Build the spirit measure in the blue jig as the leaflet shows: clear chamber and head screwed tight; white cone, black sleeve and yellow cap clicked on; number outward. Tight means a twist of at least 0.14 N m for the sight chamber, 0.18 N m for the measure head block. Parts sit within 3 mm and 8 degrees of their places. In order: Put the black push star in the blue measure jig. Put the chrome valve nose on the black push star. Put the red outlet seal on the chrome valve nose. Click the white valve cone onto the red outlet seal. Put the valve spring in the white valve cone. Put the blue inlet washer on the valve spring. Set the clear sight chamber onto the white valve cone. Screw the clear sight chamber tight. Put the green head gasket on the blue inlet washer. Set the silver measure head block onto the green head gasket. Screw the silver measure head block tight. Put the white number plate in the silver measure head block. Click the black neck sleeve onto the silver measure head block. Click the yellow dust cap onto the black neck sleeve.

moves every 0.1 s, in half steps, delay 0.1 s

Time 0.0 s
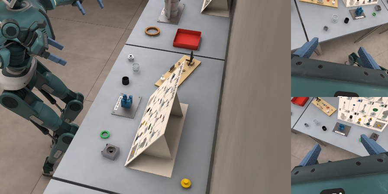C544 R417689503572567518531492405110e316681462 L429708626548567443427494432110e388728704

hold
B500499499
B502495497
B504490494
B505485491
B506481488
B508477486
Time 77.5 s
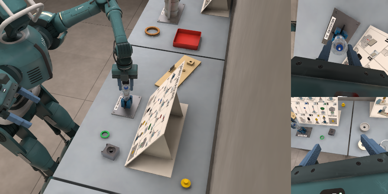C544 R408689425574567499506492400110e300681410 L476745515500600500600500492041e454672584

L500500500500604500500e505512504
L500500500501608498500
L500500500501610498500
L499500502502610501500
L499500502502608501500
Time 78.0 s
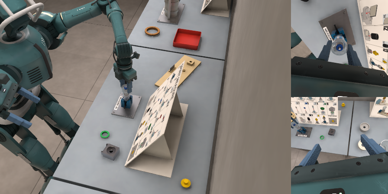C544 R408689425574567499506492400110e300681410 L477746515501600500548499412041e455677586

L499500502502608501500
L499500502501610498500
L499500502501610498500
L499500502503608500500e503508500
L499500502502608501500
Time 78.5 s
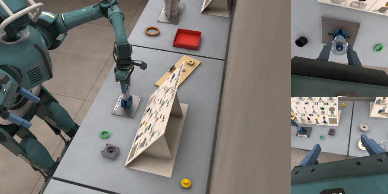C544 R408689425574567499506492400110e300681410 L476746515501600499458499409041e456681587

L500500503503608500500
L500500503503608500500
L500500503503608500500
L500500503503608500500e501506498
L500500503503610500500
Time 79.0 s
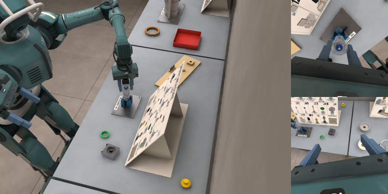C544 R408689425574567499506492400110e300681410 L476746515500600499401500488041e457684588

L500500503503610500500
L500500503503608500500
L502500501503608500500
L502500501503608500500e501504498
L502500501501608498500
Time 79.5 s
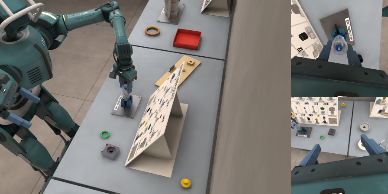C544 R408689425574567499506492400110e300681410 L476746515500600500447500585041e458687587

L500500503501608498500
L500500503501610498500
L502500501503610500500
L502500501503608500500e502504494
L500500500503608500500
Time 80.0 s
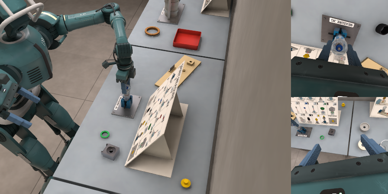C544 R408689425574567499506492400110e300681410 L476746515500600499536501593041e458690588

L499500502501602498500
L499500502501564498500
hold
hold
L502498501502500501500
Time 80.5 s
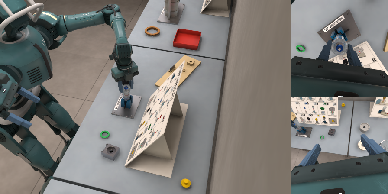C544 R408689425574567499506492400110e300681410 L476746515500600499587500549041e458691588

hold
hold
L499500502501500498511
hold
hold
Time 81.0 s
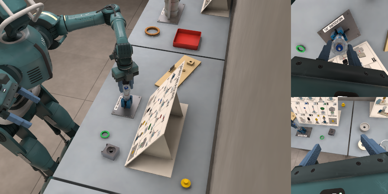C544 R408689425574567499506492400110e300681410 L476746515500600500587500549048e458691588

hold
L501500498500492500500
L500500500500454500500
L500500500500414500500e498488499
L498500499499396502500
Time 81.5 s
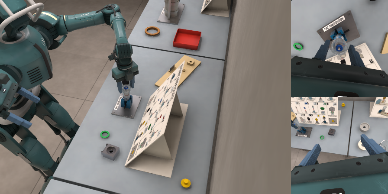C544 R408689425574567499506492400110e300681410 L476746515500600500573499568052e458690588

L498500499497392500500
L500500500500392500500
L502498501500392500500
L500498500500390500500e497486500
L500500500497390500500
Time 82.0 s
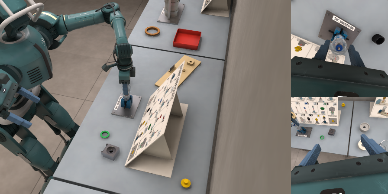C544 R408689425574567499506492400110e300681410 L476746515500600500481500598052e458687587

L500500500497392500500
L500500500500392500500
L500500500500392500500e498486496
L500500500499392502500
L500500500497390500500
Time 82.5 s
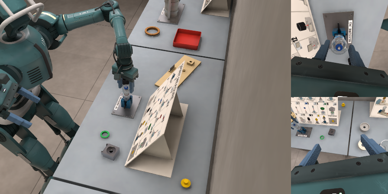C544 R408689425574567499506492400110e300681410 L476746515500600500406500534052e457685587

L500500500500390500500
L500500500500392500500e498486496
L500500500500392500500
L500500500500392500500
L500500500498392499500
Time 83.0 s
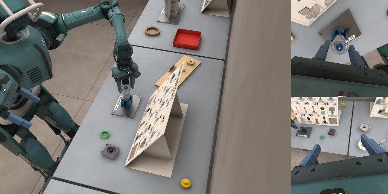C544 R408689425574567499506492400110e300681410 L476746515500600500423500437052e457682587

L500500500498392499500e496484499
L500500500499390502500
L500500500499392502500
L500500500500392500500e495482496
L498500499500392500500
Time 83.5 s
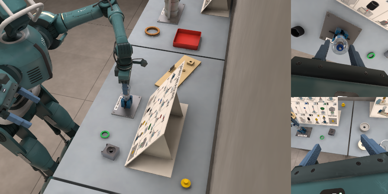C544 R408689425574567499506492400110e300681410 L476746515500600500514500401052e456678586

L498500499500392500500
L500500500500390500500
L500498500497392500500e494480495
L500500500497392500500
L500500500500398500500
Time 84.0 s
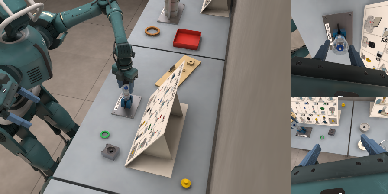C544 R408689425574567499506492400110e300681410 L476746515500600500592499461052e454673585

L500500500500436500500
hold
hold
L500500500500500500484
hold
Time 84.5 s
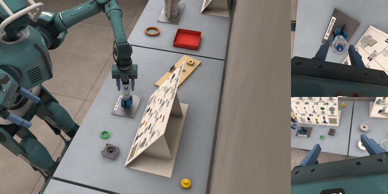C544 R408689425574567499506492400110e300681410 L476746515500600500600500498051e454672584

hold
hold
L500500500500508500500
L500500500502546501493
L500500500502586501504
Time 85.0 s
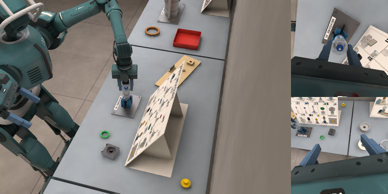C544 R408689425574567499506492400110e300681410 L476746515501600500600499496041e454672584

L502500501500604500500
L500500500500608500500
L500500500501610498500e503512502
L500500500501610498500
L499500502500608500500
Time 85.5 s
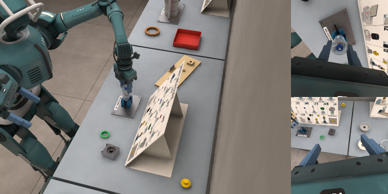C544 R408689425574567499506492400110e300681410 L476746515500600500557500418041e455676586

L499500502502608501500
L499500502503608500500
L499500502503608500500e503510502
L499500502502610501500
L499500502502610501500
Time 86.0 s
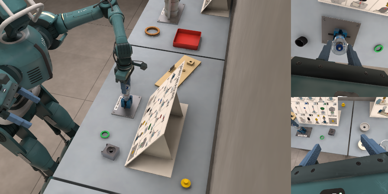C544 R408689425574567499506492400110e300681410 L476746515501600500459500409041e456680587

L499500502502608501500
L499500502502608501500e502508501
L500500503502608501500
L500500503501608498500
L500500503501610498500
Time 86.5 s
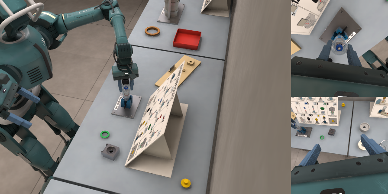C544 R408689425574567499506492400110e300681410 L476746515500600500401500488041e457684587

L500500503503610500500
L502500501503608500500
L502500501503608500500e501504498
L500500503503608500500
L499500502501608498500
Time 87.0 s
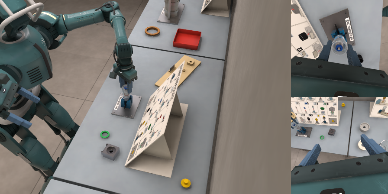C544 R408689425574567499506492400110e300681410 L476746515500600500439500579041e458687588

L499500502501610498500
L502500501503610500500
L502500501503608500500e501502496
L502500501503608500500
L500500503501608498500
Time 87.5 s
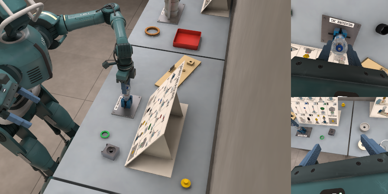C544 R408689425574567499506492400110e300681410 L476746515500600500536501593041e458689588

L500500503501602498500
L499500502503564500500
L500500500503522500500
hold
hold
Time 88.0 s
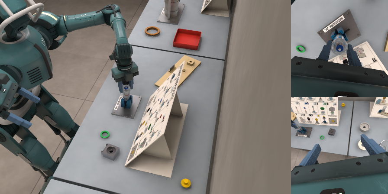C544 R408689425574567499506492400110e300681410 L476746515500600500587500549041e458691588

L500500503501500498511
hold
hold
hold
L500500497500476500500
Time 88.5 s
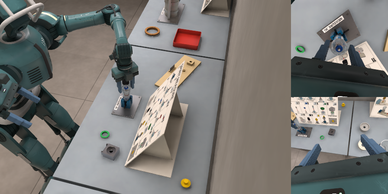C544 R408689425574567499506492400110e300681410 L476746515500600500587500549052e458691588

L498500499499432502500e500490497
L500500500499402502500
L500498500500392500500
L500500500500390500500
L500500500500390500500
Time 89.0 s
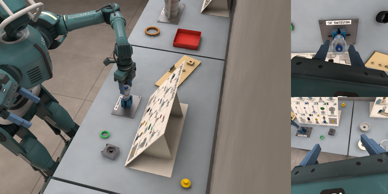C544 R408689425574567499506492400110e300681410 L476746515500600501531499595052e458689587

L500500500497392500500e497486500
L500500500497392500500
L500500500500390500500
L500500500500390500500
L500500500500392500500
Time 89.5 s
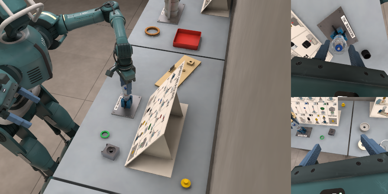C544 R408689425574567499506492400110e300681410 L476746515500600500442500582052e458687587

L500500500499392502500
L500500500497392500500
L500500500498390499500e497486500
L500500500500390500500
L500500500500392500500
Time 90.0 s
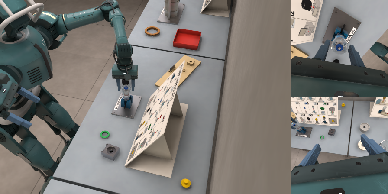C544 R408689425574567499506492400110e300681410 L476746515500600500402500482052e457684587

L500500500500392500500e497484498
L500500500499392502500
L500498500497392500500
L500500500500390500500
L500500500500390500500e496482492
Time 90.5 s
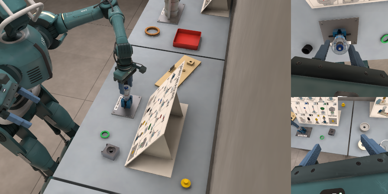C544 R408689425574567499506492400110e300681410 L476746515500600499455499411052e457681587

L500500500500392500500
L500500500500392500500
L500500500499392502500
L500500500500416500500
L500500500500458500500
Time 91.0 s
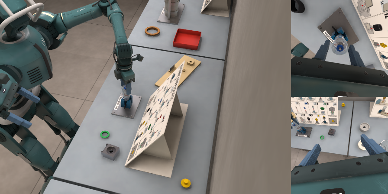C544 R408689425574567499506492400110e300681410 L476746515500600500560500420052e455677586

hold
L500500500
L500500500500502500484
hold
hold
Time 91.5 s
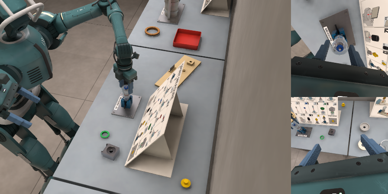C544 R408689425574567499506492400110e300681410 L476746515500600500568500426048e455676586

hold
hold
L500500500500500500493
L500500500500522500504
L500500500500560500500
L500500500500588500500e502508504
